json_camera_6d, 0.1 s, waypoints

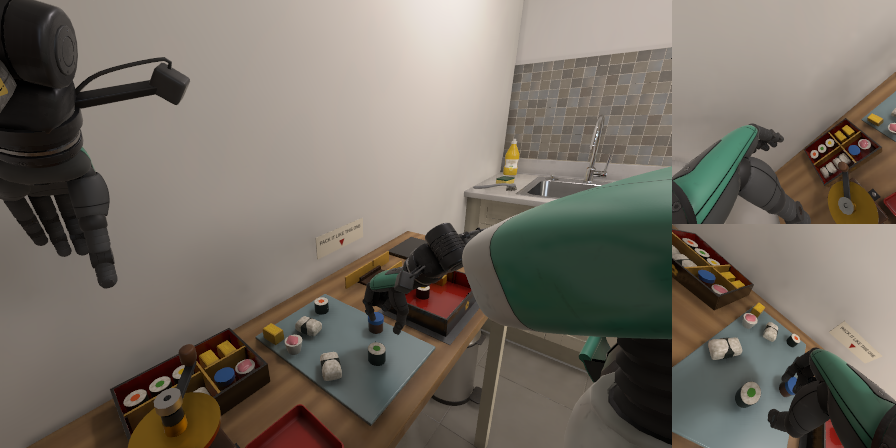R 98 198 640, 1 93 37, -74 -24 63, 27, tips 14 18 125, 15 76 126, 6 43 74, -10 40 66, -21 39 59. L -260 36 345, 4 94 35, 66 23 -71, 96, tips 15 12 123, 21 -106 124, 4 -106 125, -13 -107 122, -28 -104 102. Camera 488, -5 -94 -34
{"right": {"position": [0.098, 0.198, 0.640], "rotation": [-0.677, 0.283, -0.680, -0.736, -0.242, 0.632], "gripper": 0.027, "thumb": [0.014, 0.018, 0.125], "index": [0.015, 0.076, 0.126], "middle": [0.006, 0.043, 0.074], "ring": [-0.010, 0.040, 0.066], "little": [-0.021, 0.039, 0.059]}, "left": {"position": [-0.260, 0.036, 0.345], "rotation": [0.747, -0.258, 0.613, 0.664, 0.234, -0.710], "gripper": 0.096, "thumb": [0.015, 0.012, 0.123], "index": [0.021, -0.106, 0.124], "middle": [0.004, -0.106, 0.125], "ring": [-0.013, -0.107, 0.122], "little": [-0.028, -0.104, 0.102]}}

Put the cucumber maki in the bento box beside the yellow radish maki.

{"right": {"position": [0.079, 0.218, 0.617], "rotation": [-0.671, 0.285, -0.684, -0.739, -0.188, 0.647], "gripper": 0.027, "thumb": [0.015, 0.018, 0.125], "index": [0.015, 0.076, 0.126], "middle": [0.006, 0.043, 0.074], "ring": [-0.010, 0.040, 0.066], "little": [-0.022, 0.040, 0.059]}, "left": {"position": [-0.260, 0.037, 0.346], "rotation": [0.746, -0.261, 0.612, 0.664, 0.225, -0.713], "gripper": 0.096, "thumb": [0.015, 0.012, 0.123], "index": [0.021, -0.106, 0.124], "middle": [0.004, -0.106, 0.125], "ring": [-0.013, -0.107, 0.122], "little": [-0.028, -0.104, 0.102]}}
